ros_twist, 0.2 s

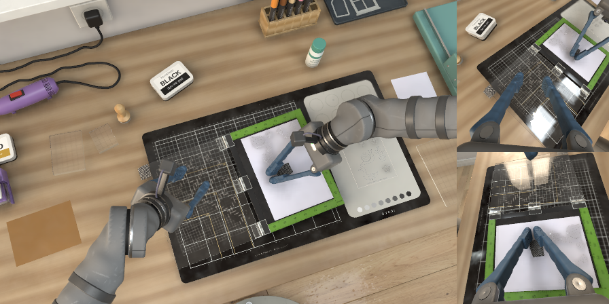R 465 -286 788, 16 63 -76, 97 -25 0, 4. L 556 -118 842, 20 -61 -77, -95 -31 0, 44. Camera 345 -25 1768, 22 -20 -95, -61 -79 3

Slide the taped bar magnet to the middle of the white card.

right_twist: {linear: {x: 0.000, y: -0.004, z: 0.008}, angular: {x: 0.00, y: 0.00, z: 0.00}}
right_gripper: {position: 0.007}
left_twist: {linear: {x: 0.000, y: 0.000, z: 0.000}, angular: {x: 0.00, y: 0.00, z: 0.00}}
left_gripper: {position: 0.044}
